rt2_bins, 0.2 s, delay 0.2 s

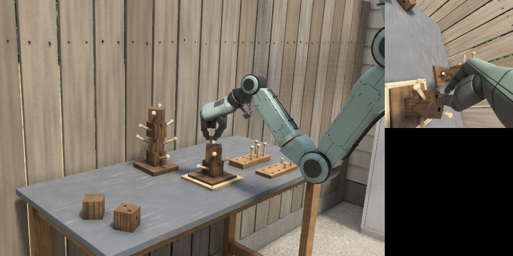R 664 143 176, 36 -22 -91, 64 77 7, 0, tips 20 42 149, 22 67 150, 8 53 78, -13 51 69. Camera -493 1048 569, 79 -56 -24, -57 -82 4

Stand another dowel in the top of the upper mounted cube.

0 129 129 126 126 130 128 255 128 128 128 128 128 128 128 128 128 128 128 128
